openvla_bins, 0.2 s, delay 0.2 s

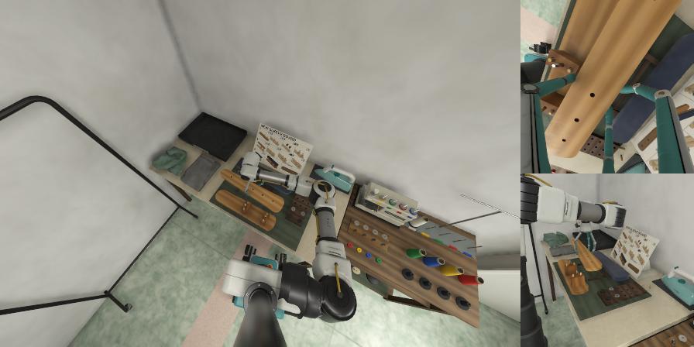R -44 80 1132, 1 49 87, 49 -76 42, 74, tips 0 -70 198, 22 19 198, -25 19 198. Base. Camera 1992, 0 -49 -87

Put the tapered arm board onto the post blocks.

120 140 121 127 128 127 86 128 128 128 128 128 128 128 128 128 128 128 128
